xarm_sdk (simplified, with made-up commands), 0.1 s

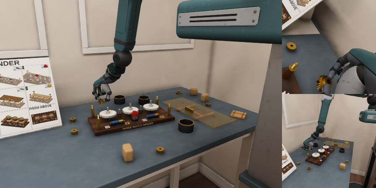R 576 218 70, 1 0 -100, 93 37 1, 4, tips 18 33 106, 19 60 108, 6 44 63. Base. Camera -250 527 385, 81 -50 -31, -53 -85 1
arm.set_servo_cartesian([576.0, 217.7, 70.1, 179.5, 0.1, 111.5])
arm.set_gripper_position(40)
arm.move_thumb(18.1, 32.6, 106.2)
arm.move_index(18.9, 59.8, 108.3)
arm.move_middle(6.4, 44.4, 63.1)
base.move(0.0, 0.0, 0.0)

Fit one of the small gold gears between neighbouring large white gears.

arm.set_servo_cartesian([531.9, 198.6, 78.0, 179.9, 0.0, 111.4])
arm.set_gripper_position(0)
arm.move_thumb(17.9, 36.3, 104.5)
arm.move_index(19.4, 54.7, 105.4)
arm.move_middle(6.4, 44.6, 63.0)
